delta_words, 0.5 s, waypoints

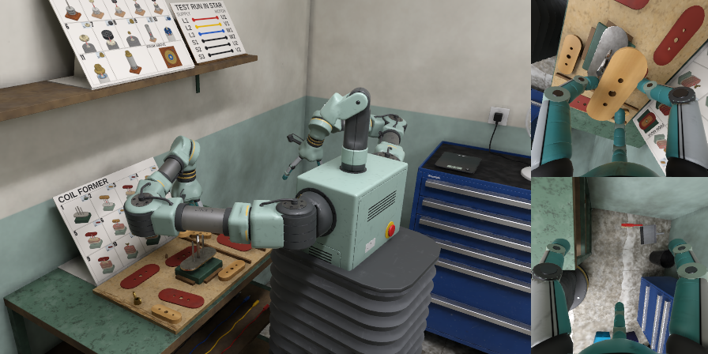R 151 672 1647, -21 91 36, 84 -2 55, 142, tips 0 -82 147, 71 41 147, -71 41 147. L -230 703 1289, 0 100 0, -88 0 -47, 60, tips 0 36 146, 36 -20 147, -31 -18 146. Camera 878, 1 39 92, 100 -1 0

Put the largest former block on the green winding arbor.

R right 0t500500500i500500500m500500500 L right 22 down 4 near 22 tipright 1 close 14t500499500i495503499m501498500
